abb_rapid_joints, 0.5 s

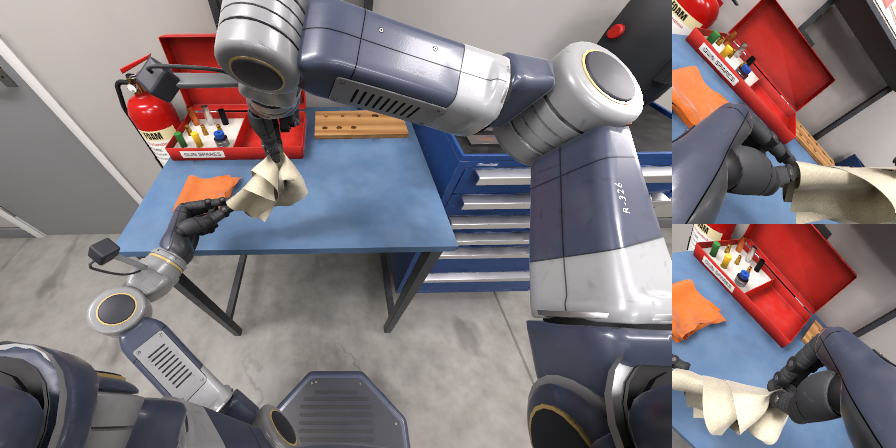R joints 1 111 -76 85 71 -90 68, 470 107 1081, 8 2 -100, 96 28 8, 0, tips 14 37 125, 23 47 125, 5 47 124, -10 43 56, -22 42 51. L joints 89 -16 -45 127 67 -72 26, 442 212 975, 56 -83 -3, -83 -56 0, 0, tips 16 -39 125, 18 -53 126, 7 -45 63, -10 -43 56, -22 -42 51. Torso joints 486. Base. Head 0 52. Camera 108 0 1340, 61 0 -79, 0 -100 0
T_ROB_R: MoveAbsJ [1.2,110.8,-75.8,85.2,70.5,-90.3,67.6], vmax, fine, tool0;
T_ROB_R: g_MoveTo 0.0;
T_ROB_R: Set_thumb [14.0,37.3,125.1];
T_ROB_R: Set_index [23.2,47.2,124.7];
T_ROB_R: Set_middle [5.1,47.5,124.3];
T_ROB_R: Set_ring [-10.2,43.1,56.1];
T_ROB_R: Set_little [-21.9,41.9,50.9];
T_ROB_L: MoveAbsJ [89.1,-16.1,-45.4,127.0,67.2,-71.6,25.8], vmax, fine, tool0;
T_ROB_L: g_MoveTo 0.0;
T_ROB_L: Set_thumb [15.6,-39.2,125.5];
T_ROB_L: Set_index [17.9,-52.8,126.1];
T_ROB_L: Set_middle [6.6,-44.8,62.7];
T_ROB_L: Set_ring [-9.8,-42.7,55.5];
T_ROB_L: Set_little [-21.9,-41.7,50.5];
Set_torso [485.5];
Set_base [0.0,0.0,0.0];
Set_head [0.0,51.9];

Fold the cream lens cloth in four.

T_ROB_R: MoveAbsJ [1.2,110.9,-75.7,85.1,70.6,-90.3,67.4], vmax, fine, tool0;
T_ROB_R: Set_thumb [18.2,69.3,109.9];
T_ROB_R: Set_index [18.8,33.3,118.4];
T_ROB_R: Set_middle [4.7,36.3,117.4];
T_ROB_R: Set_ring [-10.7,42.7,55.6];
T_ROB_R: Set_little [-21.3,41.1,51.5];
T_ROB_L: MoveAbsJ [84.8,10.6,-47.4,126.0,69.6,-71.9,43.6], vmax, fine, tool0;
T_ROB_L: Set_thumb [15.9,-54.9,119.9];
T_ROB_L: Set_index [18.3,-38.6,120.5];
T_ROB_L: Set_middle [6.6,-44.7,62.7];
T_ROB_L: Set_ring [-9.9,-42.9,55.3];
T_ROB_L: Set_little [-21.3,-41.1,51.1];
